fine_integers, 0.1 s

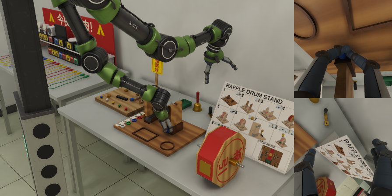R 745 -63 321, 46 8 -88, 87 -26 43, 126, tips 0 -75 146, 12 74 147, -12 74 147. L 485 6 44, 27 -4 -96, 6 100 -3, 0, tips 0 13 145, 12 8 140, -12 -15 147. Base. Camera -217 -1250 905, 39 82 -43, 90 -44 -3
74494,-6310,32059,22442,17492,6211,12610,0,-7485,14559,1151,7365,14673,-1151,7365,14673,48497,604,4447,761,28667,-506,0,0,1263,14450,1151,799,14002,-1151,-1465,14658,0,0,0

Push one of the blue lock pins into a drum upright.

74492,-6306,32061,22423,17487,6195,12610,0,-7483,14560,1151,7360,14675,-1152,7360,14675,48648,643,4466,745,28660,-517,0,0,563,14150,1152,999,13802,-1152,-365,14258,0,-1,-3
